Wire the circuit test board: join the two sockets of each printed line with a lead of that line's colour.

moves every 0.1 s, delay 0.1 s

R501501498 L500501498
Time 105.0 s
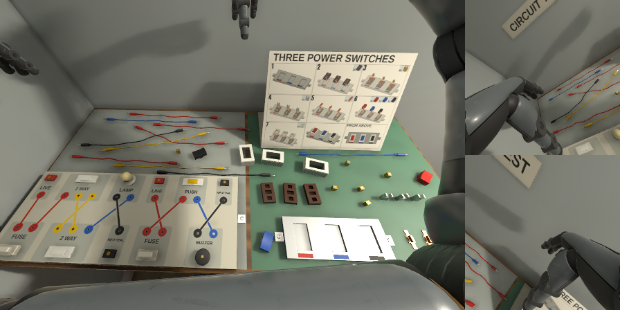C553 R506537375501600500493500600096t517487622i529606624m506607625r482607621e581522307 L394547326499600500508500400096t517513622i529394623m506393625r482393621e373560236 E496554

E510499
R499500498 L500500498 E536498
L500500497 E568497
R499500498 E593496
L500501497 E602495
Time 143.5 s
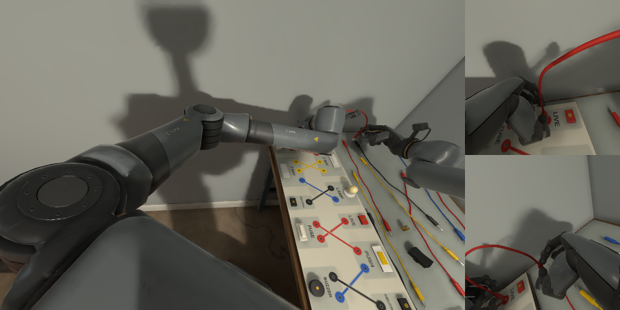C551 R614618368426548546560517579000t517534608i525556609m506545563r486543556e609544252 L578629377531595508533497406006t517469608i525438609m506456573r487459565e476573329 E528552

L498497498499500509500
hold
L496500499
hold
Lt501497500i500503500
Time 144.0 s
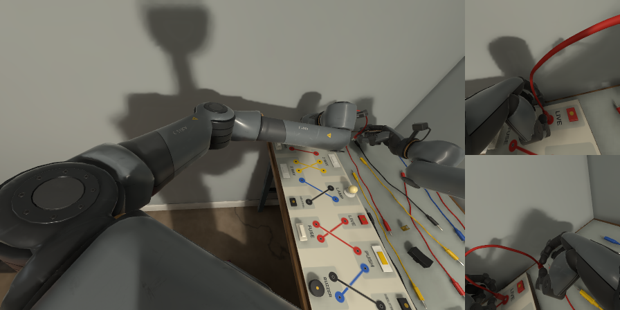C551 R614618368426548546560517579000t517534608i525556609m506545563r486543556e609544252 L578628376520598507533499406006t517469608i525438609m506456575r487460566e483571327 E528552

Rt502505498 L496502498t500495500i499505500
L494503498
Lt500497500i500505500
Lt500497500i499505500
L497501498t500497500i499505500
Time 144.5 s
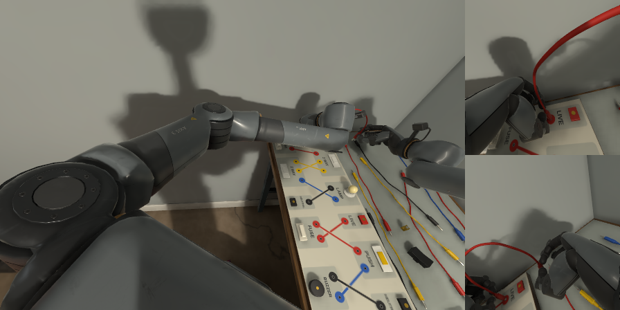C551 R614618368426548546560517579000t518534608i525556609m506545563r486543556e609544252 L577628376521598507533500406000t517464608i525445609m506456575r487460566e482571328 E528552

Lt500496500i500504500
L497503498t501497498i500503498
L497505498t501497497i500504497m500500498r500500498
L497507498t501495497i500506497m500500497r500500497
L498509498m500500497r500500497
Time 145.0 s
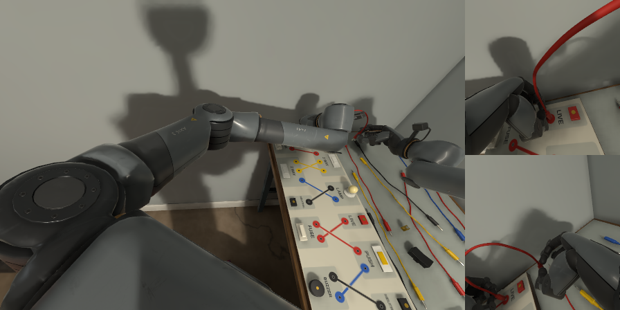C551 R614618368426548546560517579000t518534608i525556609m506545563r486543556e609544252 L577630376521598507533500406000t517460606i524449608m506456574r487460565e482572327 E528552

L498510498t501495498i500506497m500500497r500500497
L498513497i499506497m500500497
L499515497t501495499r500499498
L500515497
R499501497 L501507496500501500500t502495498i499508496
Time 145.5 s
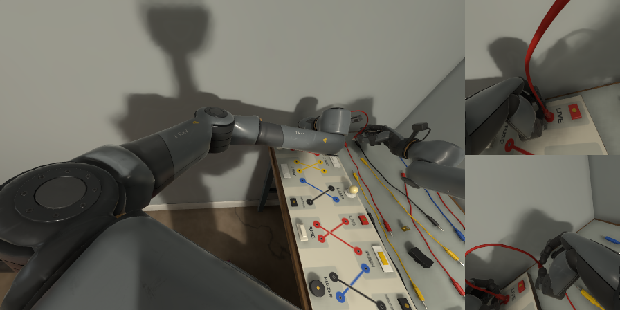C551 R614618368426548546560517579000t518534608i525556609m506545563r486543556e610544252 L577634377521598507534499406000t516458606i524449608m506456569r487459561e483573326 E528552

Lt502495497i499508495
R498500496 Lt503494497i499509494
Lt503493497i499510494
L500502495
Lt503492496i499511493
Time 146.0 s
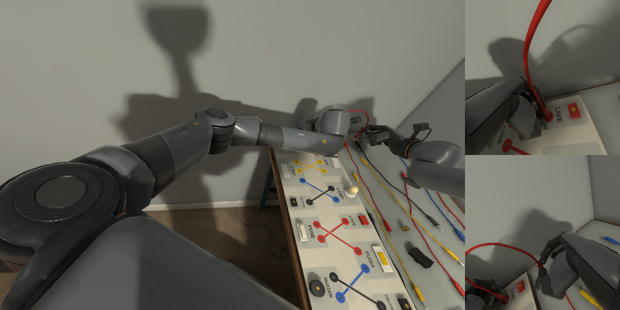C551 R614618368426548546560516579000t518534608i525556609m506545563r486543556e610544252 L577634377521598507534500406000t516457606i524449609m506456569r487459561e483574326 E528552

R497501498 L499502495i499512493m500500499
hold
R498501497 L500500495t503496497i499507495m500500501r500500501
L500499495t502505500i500498498m500500504r500501503
L500498495t502511502i501490500m500500506r500501505
L500497495t501513503i501489501
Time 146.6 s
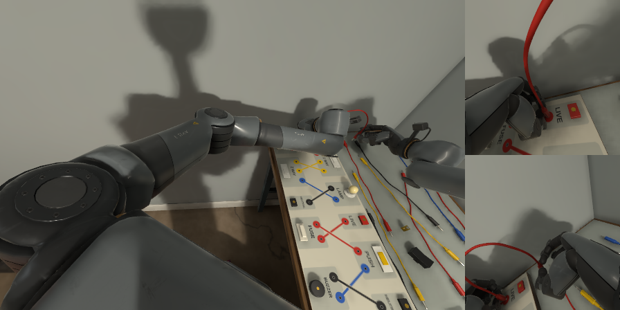C551 R614618368426548546560517579000t518534608i525556609m506545563r486543556e610544252 L577634377521598507533499406000t516457605i524448608m506456570r487459562e482574326 E528552

L499495497t502512503i501491501r500500503
L497493499i500497500
L496491500t500501500
R496501499 L495490500500500499500e517492494
L495490500t500498499e517492494
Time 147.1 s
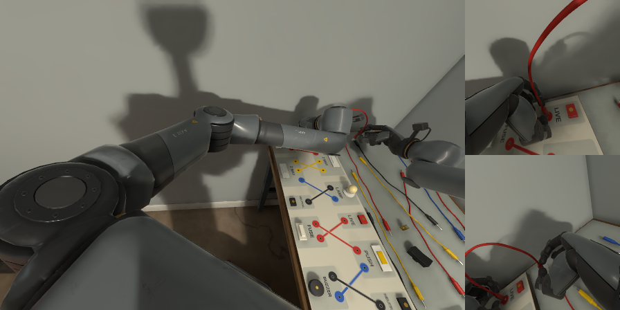C551 R614618368426548546560517579000t518534608i525556609m506545563r486543556e609544252 L577631376521598507533500406008t518471608i525438609m506456575r487460567e482573327 E528552

L496491499e518493493
L497495498
R498501497
R498501496 L499500498
L498501498
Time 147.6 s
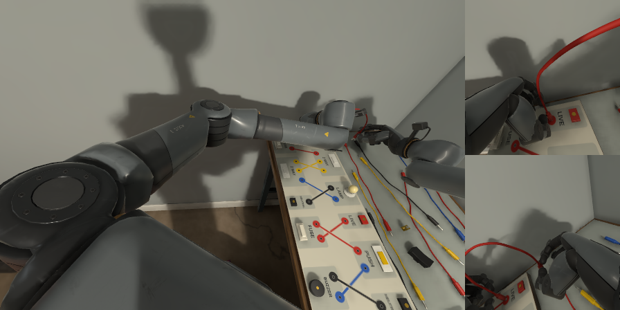C551 R614618368426548546560517579000t518534608i525556609m506545563r486543556e609544252 L577627376522597507533499406006t518469607i525438609m506456575r487460567e481570329 E528552

R498501497
hold
L497502499t500496500i500505500
L497504499500500499500
L497505499i500505500
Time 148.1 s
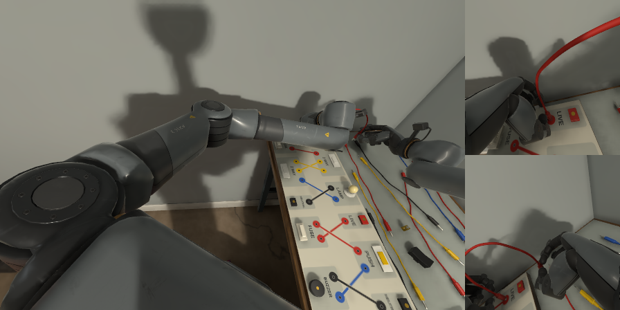C551 R614618368426548546560517579000t518534608i525556609m506545563r486543556e609544252 L577627376522597507533499406003t518468607i525440609m506456575r487460567e481570328 E528552

L497504499t500497500i500505500
Li500505500
Lt500497500i500505500
L497502499t500497500i500504500
L496504499t500498499i500503499
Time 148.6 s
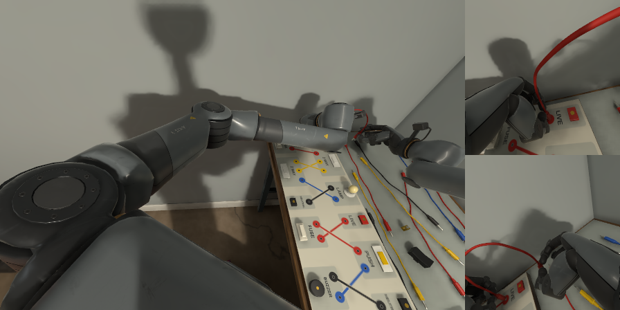C551 R614618368426548546560517579000t518534608i525556609m506545563r486543556e609544252 L577628376522597507533499406000t518464608i524447609m506456575r487460567e481571328 E528552

L496506499t502487493i499512492m500500498r500500498
L497509499t504478487i499519485m500500497r500500497
L497511498t505475484i498522481m500500497r500500497
L499511496t505480487i499519484m500500497r500500497
L500512495t506481488i498519485m500500497r500500497
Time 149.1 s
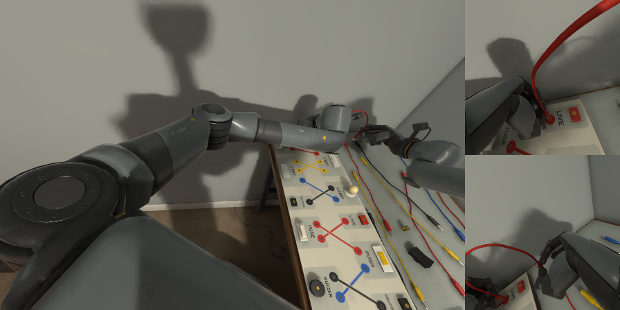C551 R614618368426548546560517579000t518534608i525556609m506545563r486543556e610544252 L577631377522597507534500406000t515453603i524454605m506456571r487460564e481572328 E528552

L500512493t507485492i499517489m500500497r500500497
R499500496 L501512491m500500497r500500497
R499501496 Lt507487493m500500497r500500497
L502511489m500500497
Lt507487492m500500497r500499498
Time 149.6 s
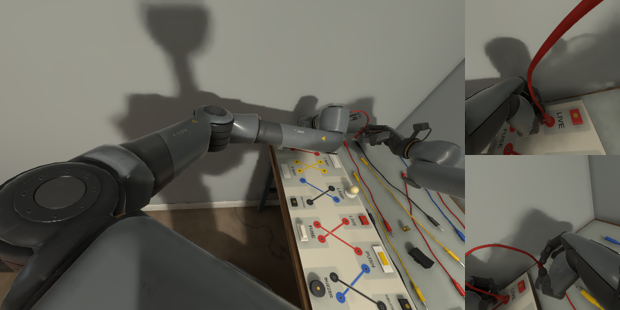C551 R614618368426548546560516579000t518534608i525556609m506545563r486543556e610544252 L577632379523597508534499406000t514448601i524458601m506456567r487459559e482573327 E528552

Lt506490494i499511494m500500497r500499497
Lt504494497i499508497m500500497
Lt503498500i499505500m500500497r500499498
Lt502503502i500501502r500499498
Lt501506504i500498505m500499497r500499498
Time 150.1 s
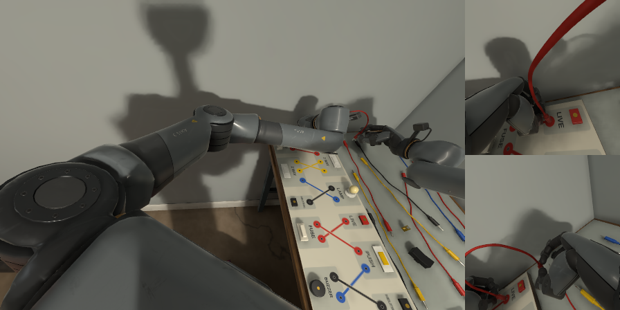C551 R614618368426548546560516579000t518534608i525556609m506545563r486543556e610544252 L577632378523597507534499406000t514448602i524457602m506455562r486458555e482573327 E528552

Lt501507504i500497505m500499500r500499500
R499502499 L501512491i500497505m500500504r500500503
Lt501506503m500501506r500501504
R499502498 Li500497505m500501505r500501504
Lm500501504r500501503
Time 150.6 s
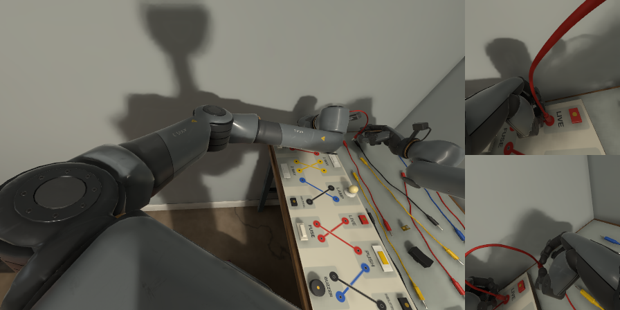C551 R614617368426548546560516579000t518534608i525556609m506545563r486543556e610544252 L577632378523597508534499406000t513452604i524455602m506456565r487458558e482573327 E528552

Lr500501502
Lt500505502i500496505r500500502
Lr500500501
Lt500505502
L501511492t499504502
L501506492t500507502i500492506m500500502r500500501
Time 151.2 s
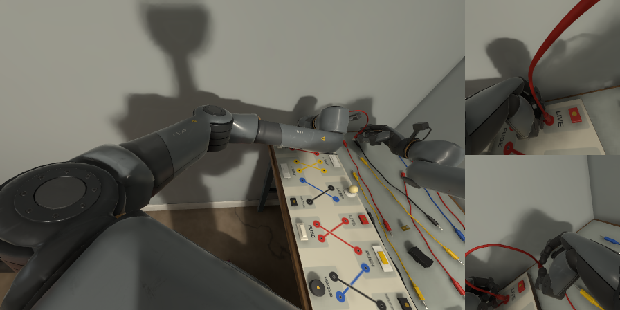C551 R614617368426548546560516579000t518534608i525556609m506545563r486543556e610544252 L577632378523597508534499406000t512454604i524455601m506456568r487459561e482573327 E528552

L501500492t500513502i501485507m500500504r500501504
L500500494t500515502i502482507m500500506r500501505
L499501496t502511501i501486505r500501504
L497497498t503506501
R495501498 L495492499t503501500i500499500r500500501
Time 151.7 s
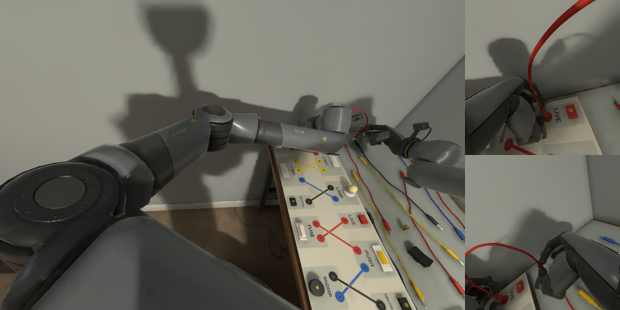C551 R614618368426548546560517579000t518534608i525556609m506545563r486543556e609544252 L577631376522597507533499406007t512470607i525437609m506457574r487460566e481572327 E528552

L495490499i500501500
R496501498500500500500 L496491499500500499500t502499500i500502500
L496495499
Li500501500
R498501497 L498501498t501499500
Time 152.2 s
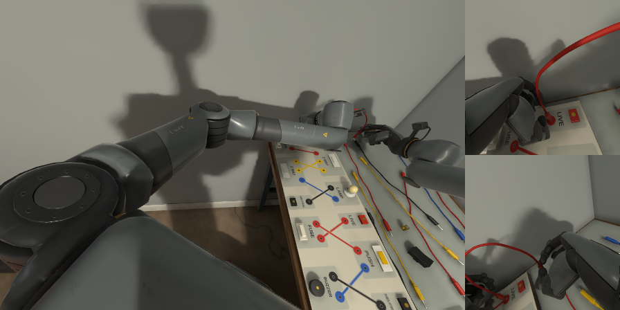C551 R613618368425548546559517579000t518534608i525556609m506545563r486543556e609544252 L577627377523597507533499406008t516471607i525436609m506456575r487460566e480571329 E528552

R499501496
L498501498i500502499
L498503498t501497501i500505500
L499505498t501497500
L498505498t501496500i500505500
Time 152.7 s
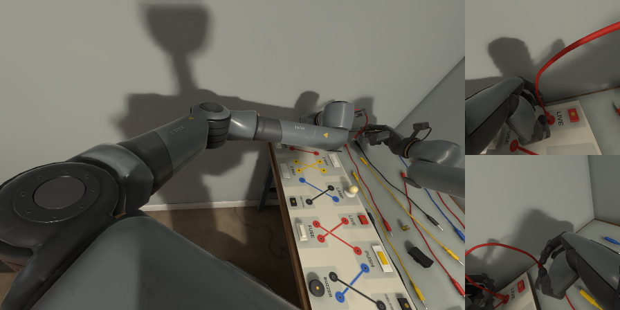C551 R614618368425548546559517579000t518534608i525556609m506545563r486543556e609544252 L577627376523597507533499406005t517469607i525439609m506456575r487460566e480571328 E528552

L497503499i499505500
Lt500497500i499505500
L497501499t500497500i500505500
L497502498t500496500i500504500
L497504498t500496500i500501500
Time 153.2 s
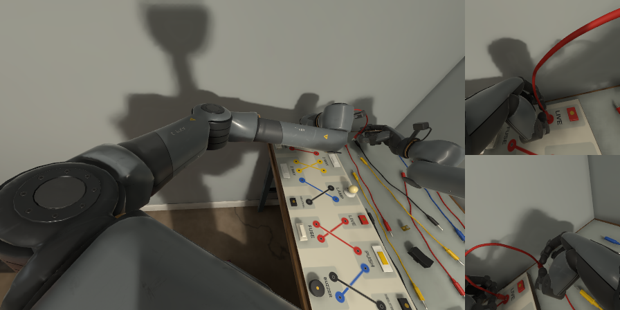C551 R614618368425548546559517579000t518534608i525556609m506545563r486543556e609544252 L577629376523597507533499406000t517465608i524447609m506456575r487460566e481572328 E528552

L497507498t501496498i500505497
L498510499t502487492i499514490m500500498r500500498
L498512499t504478486i498522483m500500497r500500497
L498514498t505475484i498524481m500500497r500500497
L497516498499500500500m500500497r500500497e522499488
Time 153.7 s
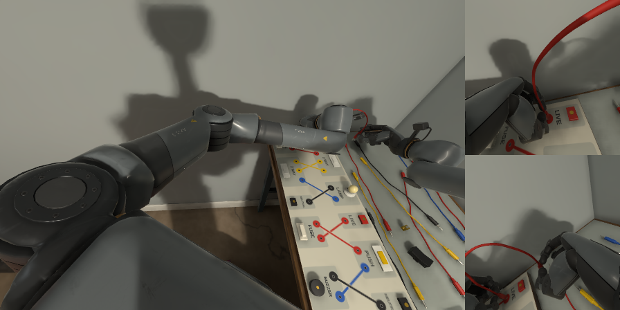C551 R614617368425548546559516579000t518534608i525556609m506545563r486543556e610544253 L578630377523597508533500406000t516464607i524447609m506456573r487460565e482573328 E528552

R498502499500501500500 L498516498m500500497r500500497e522500487
Lm500500497r500500497
hold
R500504500 Lm500500497r500500497
hold
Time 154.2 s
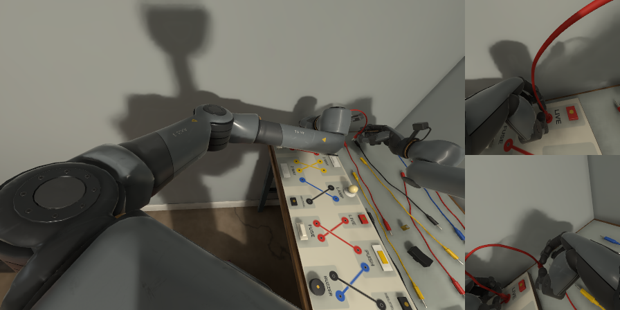C551 R614617368426548546559516579000t518534608i525556609m506545563r486543556e610544253 L578631377524597508533500406000t516464607i524447609m506456568r487460560e482572328 E528552

Lm500500497r500499498
hold
L498508498t505481489i499518486m500500501r500500501
L497500497t503495497i500503495m500500506r500501505
R498501499499500500500 L493495496497501497500t502507501i501491499m500499508r500502507
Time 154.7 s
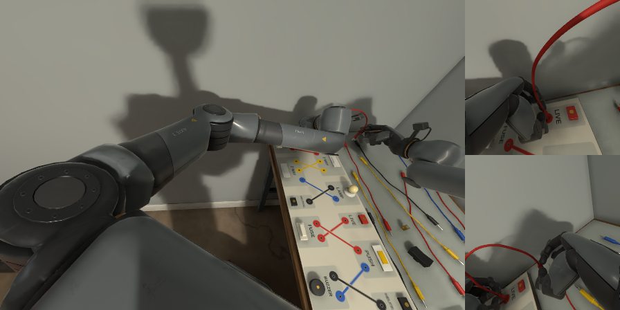C551 R614617368425548546559517579000t518534608i525556609m506545563r486543556e610544253 L578631377524597508533499406000t516464607i524447610m506456566r487459558e482572328 E528552

R496497498498500499500 L486490494496501492500t501509502i501488500m500500506r500501506
R489491498496500498500e496499506 L475487489495500488500t500510501i501489501m500500504r500499504
R482487500494500497500 L465488483494500485500t500504500i501495501
R475487502494500496500 L460490481493501483500i500499500
R467487505494500497500 L456493480492502483500i500501500m500500501e450509502
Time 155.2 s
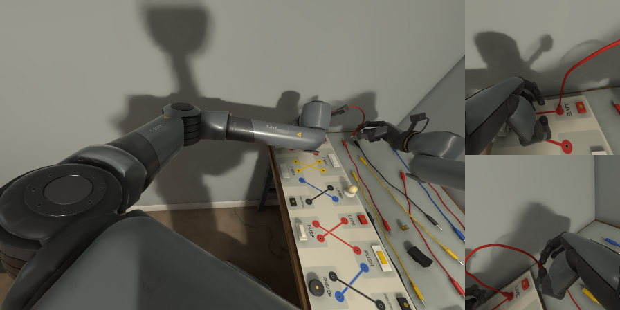C551 R610614369427554542559520578000t518534608i525556609m506545563r486543556e609540253 L567625371542591499531485406011t517472608i526435609m506456574r487460566e463575333 E528552

R460489506494501497500 L453495481491502484500e447507497
R455491505495502497500 L452496482491502484500e449505492
R451495504497502497500t500505498 L450498486491502483500e448502487
R449499505497503497500 L450500490492502483500e450498483
R450504506498504497500t500506498 L452502495492502484500e455493481
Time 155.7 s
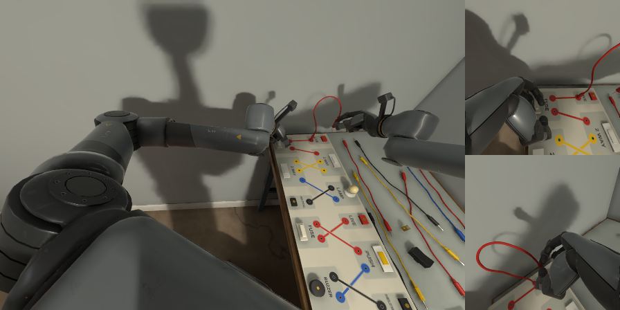C551 R588608373431562538562523575000t517534608i525556609m506545563r486543556e608533253 L544621361568572485519463409010t517472608i526436609m506456575r487459566e425577329 E528552

R451506507500504496500t501505498 L453503500491502484500
R454511506500504497500t501506498i499494497 L457504504491502484500
R457514506501505497500t501505498i499495497 L462504506491503484500
R463518504502506497500 L470504506491503484500
R469522503502507498500 L478503506491503485500
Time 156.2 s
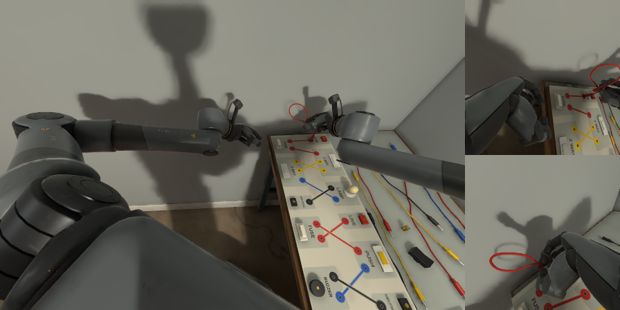C551 R564613377439566544570520568000t517535608i525556609m506545563r486543556e606549258 L522622361584546472501446416010t517472608i526436609m506456575r487459566e399567315 E528552

R478524502503507498500 L487502505494502489500
R487524500503507498500e494536497 L495500503497501493500
R494515499502505499500e498526494 L498501500498500497500
hold
R498500500
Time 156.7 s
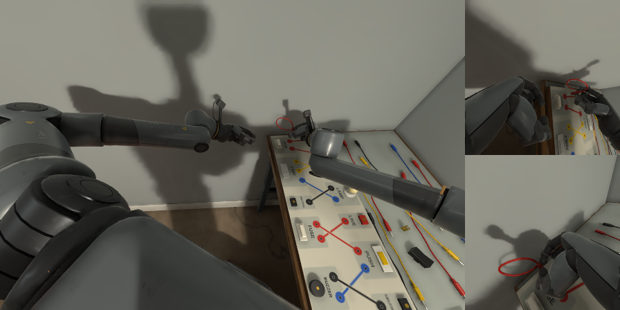C551 R556623378446565553578515561000t517535608i525556609m506545563r486543556e601566260 L518621362589530467491440421010t517472608i526436609m506456575r487459566e396561314 E528552

hold
hold
R499501499
R499501499
L497502500
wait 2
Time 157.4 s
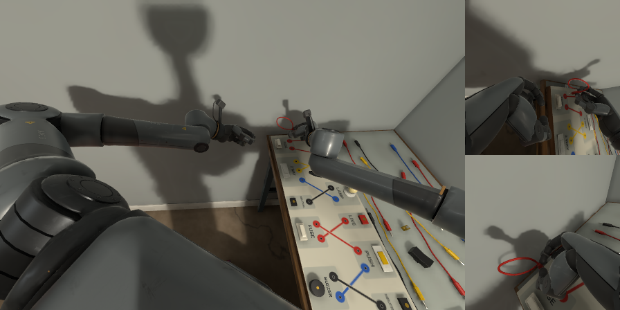C551 R556623378446565553578515561000t517535608i525556609m506545563r486543556e601566260 L518622362589531467492440421010t517472608i526436609m506456575r487459566e396561314 E528552

hold
R496505496t501506497i499494497
R495508494t502507497e503510492
R496510496e502513491
R499509499e501512493
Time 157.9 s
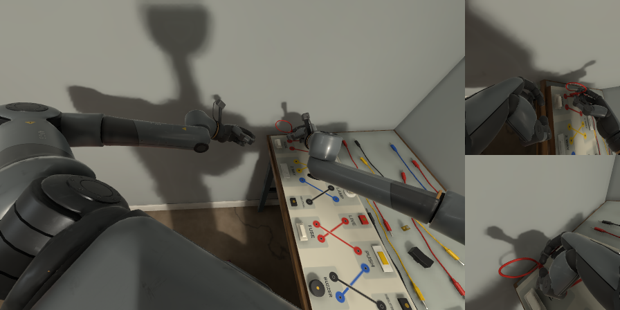C551 R555625376446565553578515561000t516535608i525556609m506545563r486543556e601568259 L518622362589531467492440421010t517472608i526436609m506456575r487459566e396561314 E528552

R501508500e502507494
R501505500i500493496e503503495
R500504499e503501495
R499503498498500498500e503499496
R499502498494500493500e501488505
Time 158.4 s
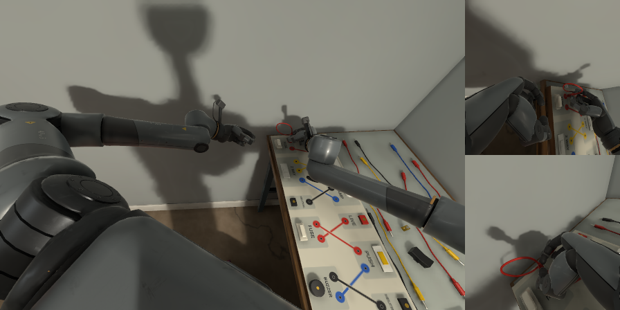C551 R556628376446566553578515561000t517535608i525556609m506545563r486543556e600572258 L518622362589531467492440421010t517472608i526436609m506456575r487459566e396561314 E528552

R499501499491500490500
R499501499493500493500
R499501499497500497500
Rt501508497
Rt501507497
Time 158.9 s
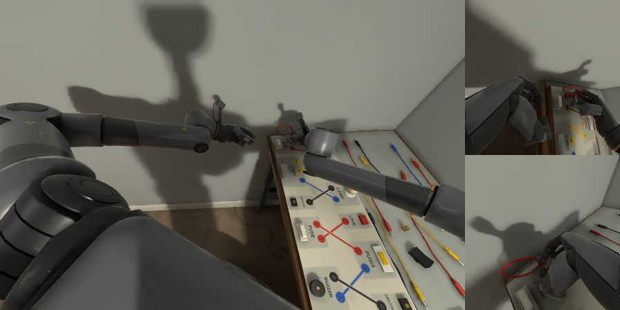C551 R557628376454576546579512559000t517535608i525556609m506545563r486543556e599567262 L518622362589531467491439421010t517472608i526436609m506456575r487459566e396561314 E528552

hold
hold
R498503500501500500500t501508496i499492495
R499504500501500501500t502512494i499489493m500500501
R499506500501500501500t502514493i499487492
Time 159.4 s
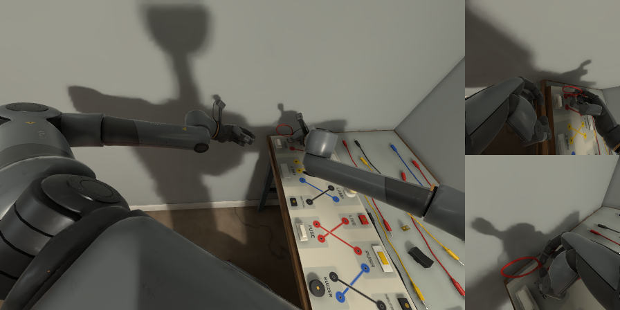C551 R557628376453575547579512560000t517535608i525555609m506545563r486543556e599567262 L518622362589531467491440421010t517472608i526436609m506456575r487459566e396561314 E528552

R499507500t503516491i499485490
Rt504519490i499483489 L498501501
Rt505521488i499481487m500500499
Rt505524485i498479484
Rt506526483i498477482
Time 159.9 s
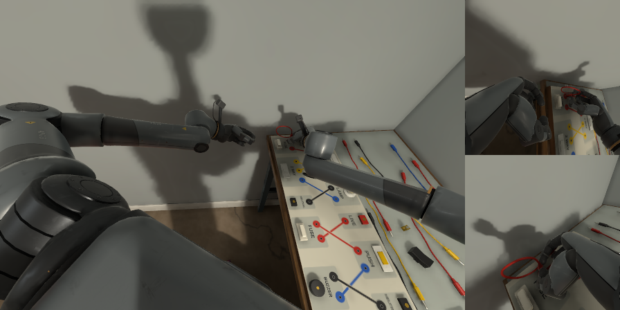C551 R557630376453574547579512560000t516535608i525555609m506545564r486543556e599569262 L518622362589531467492440421010t517472608i526436609m506456575r487459566e396561314 E528552

hold
Rt505520488i499483488m500499503r500499502
R499501500t503507495i500496495m500498507r500499505
R499500500498500499500t502498499i501505499m500500506r500500507
R498499500497500496500t501496500i500507500m500499508r500500507
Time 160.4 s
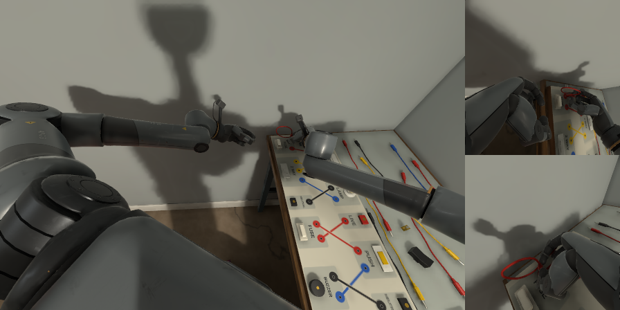C551 R557630376453575547579513560000t516535608i525556609m506543568r487541560e599569262 L518622362589531467492440421010t517472608i526436609m506456575r487459566e396561314 E528552

R497496500494500492500t501495500i501507501m500500506r500499505
R496495500491500489500t500497500i500503501r500498503e495479512
R496494501490500488500t500499500
R497494501489500488500
R497495500489500488500t500501500
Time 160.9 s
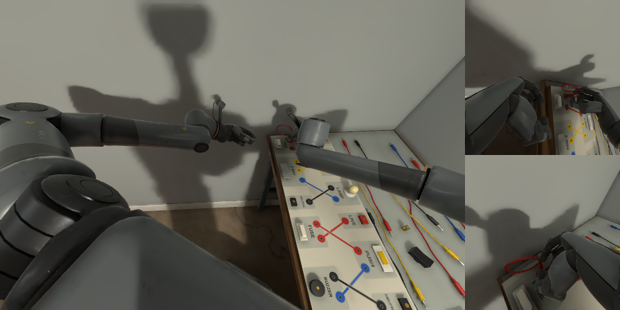C551 R557628376467587536581507558006t517530608i525562609m506544575r487540566e595561268 L518622362589531467492440421010t517472608i526436609m506456575r487459566e396561314 E528552

R497496500489500487500
R497496500489499487500
R496495500490500488500e486488511
R497497500494500493500
hold
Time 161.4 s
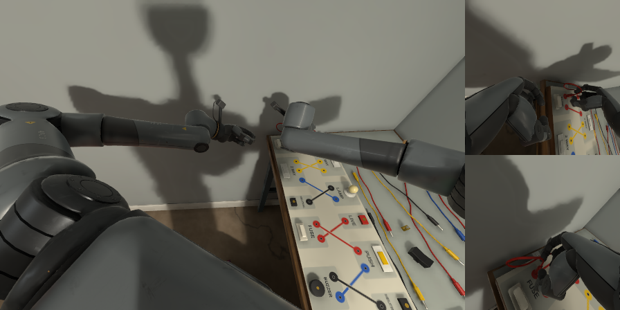C551 R557625376487597518582500558005t518531608i525562609m506544575r487540566e585554277 L518622362589531467491440421010t517472608i526436609m506456575r487459566e396561314 E528552

hold
hold
R500501500t500504500i500495500
hold
R499502500t500504500i500494500
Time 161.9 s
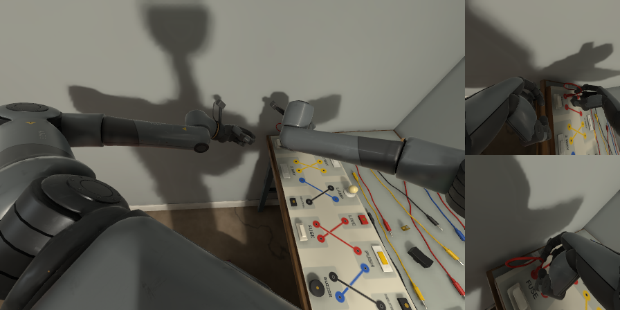C551 R557626376487598518582500558002t518533608i525559609m506544575r487540566e584553277 L518622362589531467492440421010t517472608i526436609m506456575r487459566e396561314 E528552

Rt500503500i500494500
Rt500503500i500494500
Rt500503500
R498503499t500500499i500498499
R498505499t501510495i499490493m500500498r500501499
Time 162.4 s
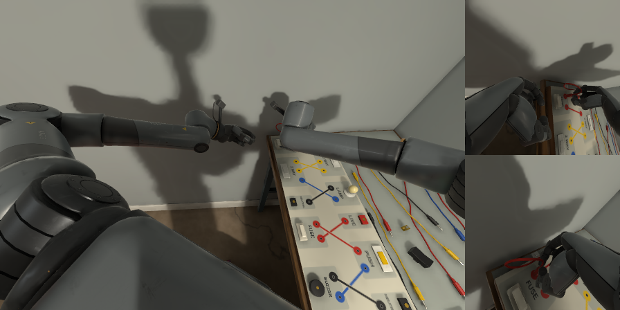C551 R557626376487598518582500558000t517536608i524553610m506544575r487540566e584553277 L518622362589531467492440421010t517472608i526436609m506456575r487459566e396561314 E528552

R499508500500500500500t503519489i499482486m500500497r500500497
R499511500t504525484i498477481m500500497
R499513499t505525484m500500497r500500497
R499515499m500500497r500500497
R498515499m500500497r500500497
